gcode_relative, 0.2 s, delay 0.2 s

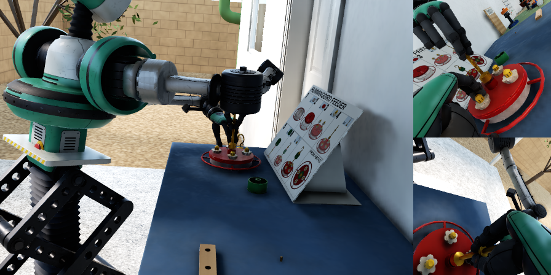R 475 -231 134, 11 8 -99, -16 99 6, 0, tips 15 36 124, 24 50 125, 7 49 125, -10 43 56, -22 41 51. L 520 -169 39, -14 -48 -87, 26 83 -50, 62, tips 16 -10 124, 24 -88 125, 6 -88 125, -10 -43 56, -22 -42 50. Base. Camera -546 -1076 463, 70 66 -27, 70 -71 7

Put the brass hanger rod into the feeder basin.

T1 G91 G1 X0.0 Y0.0 Z0.0 A0.0 B0.0 C0.0 S0.5
T1 M100 (thumb) -1.0 -7.6 2.0
T1 M100 (index) 1.4 4.5 1.5
T1 M100 (middle) 0.3 4.3 1.7
T2 G91 G1 X0.0 Y0.1 Z-2.4 A0.0 B0.0 C0.0 S47.4
